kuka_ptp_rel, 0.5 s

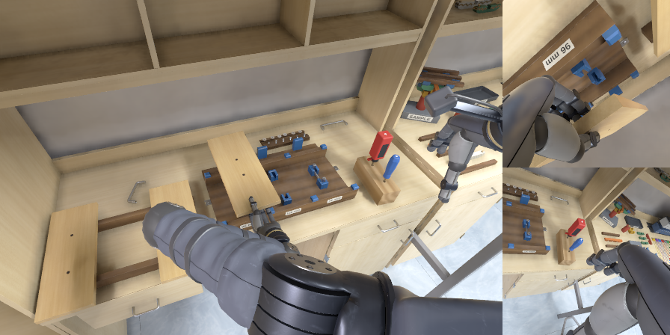R joints 128 12 -82 117 -85 97 -75, 360 42 1275, 0 0 -100, 100 0 0, 96, tips 15 -12 123, 21 106 124, 4 106 125, -13 107 122, -28 104 102. L joints 41 59 -99 113 -24 -94 -54, 453 404 915, 76 57 31, -25 -18 95, 11, tips 16 -37 124, 20 -63 125, 4 -63 124, -12 -62 121, -27 -64 108. Torso joints 772. Base. Camera -54 248 1624, 66 21 -72, 30 -95 1

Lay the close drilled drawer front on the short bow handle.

R: PTP_REL {A1 0.03, A2 -0.08, A3 0.01, A4 0.00, A5 0.02, A6 0.02, A7 0.08}
L: PTP_REL {A1 4.19, A2 -17.33, A3 2.69, A4 -9.57, A5 5.67, A6 -5.19, A7 -6.55}
L: GRIP(0.0)
